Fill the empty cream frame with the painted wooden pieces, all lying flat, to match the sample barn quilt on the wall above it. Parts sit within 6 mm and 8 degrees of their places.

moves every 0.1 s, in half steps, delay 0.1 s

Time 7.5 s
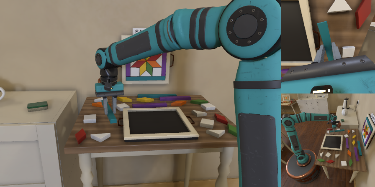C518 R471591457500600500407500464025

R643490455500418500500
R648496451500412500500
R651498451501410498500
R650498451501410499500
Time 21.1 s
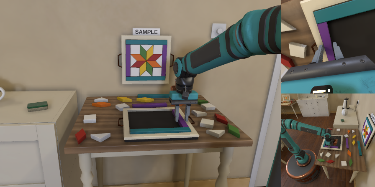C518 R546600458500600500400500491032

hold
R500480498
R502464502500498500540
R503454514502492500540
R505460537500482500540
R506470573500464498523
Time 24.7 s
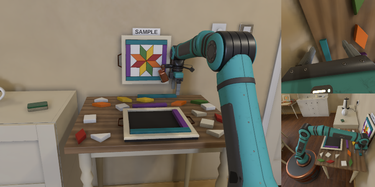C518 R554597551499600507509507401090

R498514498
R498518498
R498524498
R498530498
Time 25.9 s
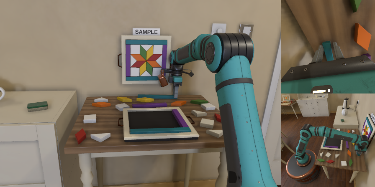C518 R554604549500600501500501400033

hold
R500496498500500500467
R498498498
hold
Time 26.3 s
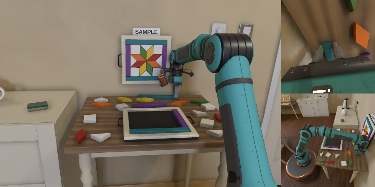C518 R554604549500600500498500400027

hold
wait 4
R500486498
R500474498
R500458498
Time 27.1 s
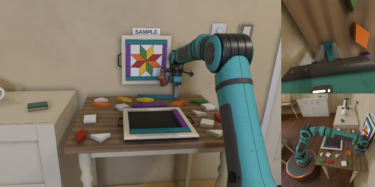C518 R554603549500600500499500400025

R500454496
R500464498
hold
R498492498
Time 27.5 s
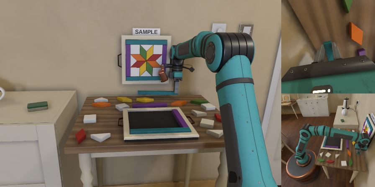C518 R554596549500600500499500400025

hold
hold
R496478482
R493462462500498500500
R485456426500496500500
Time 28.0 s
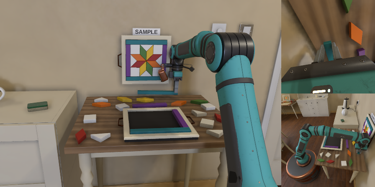C518 R554596548500600500499500400025

R479466394500494502500
R474482368500494502500
R471490354500494500500
R471496347498492500500
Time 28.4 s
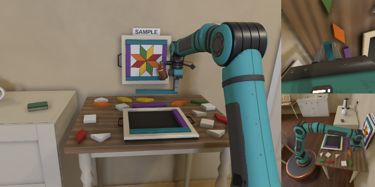C518 R551590532500600501502501400025

R470498345498492500500
R472506353498492502500
R473514366500494502500
R479518396
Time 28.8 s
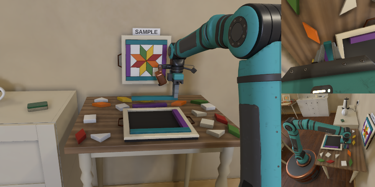C518 R545591502500600500507500400025

R487514429500498500500
R493508463
hold
R498498496
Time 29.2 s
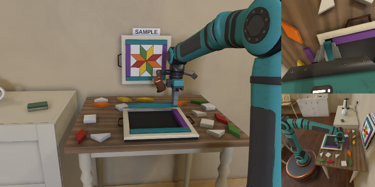C518 R543594491500600501508501400025

hold
hold
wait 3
R500502500500498500500
R500506500
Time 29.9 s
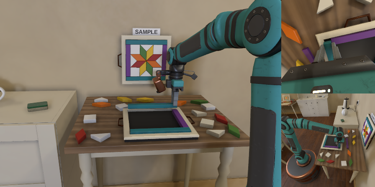C518 R543594491500600500509500400025

R500512500
R500514500
R500514498
R500514498
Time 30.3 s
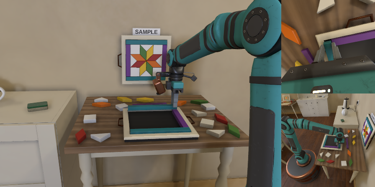C518 R543597491500600500509500400025

R500510498
hold
hold
hold
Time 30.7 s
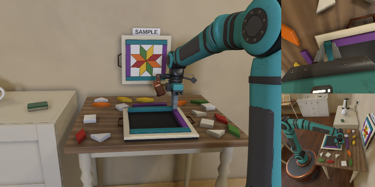C518 R543598491500600500509500400025

R500498498500500500510
R500498498500500500508
hold
hold
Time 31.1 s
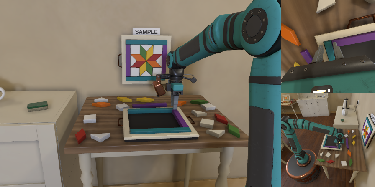C518 R543598491500600500509500400033

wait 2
R498488498
R498478500500500500509
R487472509
R474476526500498500500
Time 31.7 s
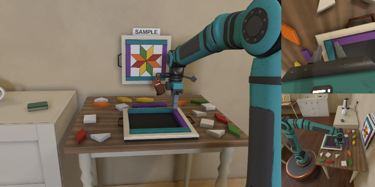C518 R543596491500600500509500400042

R447482553500496500500
R424490579500494500500
R408502595500492502500
R407516594500492502500
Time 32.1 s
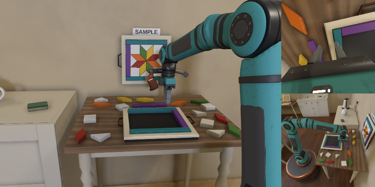C518 R531594504500600500512500401042

R426520575
R448518551502496500500
R474508527
hold
